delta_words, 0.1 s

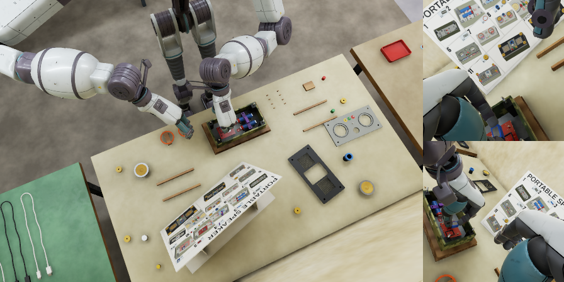R -151 992 394, 0 100 1, 86 0 -51, 119, tips 21 -14 152, 30 130 154, 6 130 155. L 31 1101 427, 0 100 3, -41 -3 91, 6, tips 21 -39 152, 24 -76 155, 9 -56 79. Base. Camera 1185, -1 95 31, 100 1 0

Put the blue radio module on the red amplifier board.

R right 0t500500500i500500500m500500500 L down 3 tipaway 0 close 6t501490498i501510497m500501501 B500500500
